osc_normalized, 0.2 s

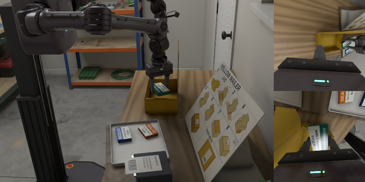R 556 -105 130, -1 4 -100, -89 -45 0, 57. L 579 203 234, 22 -44 -87, -9 -90 43, 0. Base. Camera 640 -1331 728, -14 89 -44, 99 12 -5

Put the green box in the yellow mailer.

[0.027, 0.305, -0.002, 0.007, 0.007, -0.291, 0.03, 0.009, 0.065, 0.078, -0.078, 0.029, -0.030, 1.00, 0.000, 0.000, 0.000]
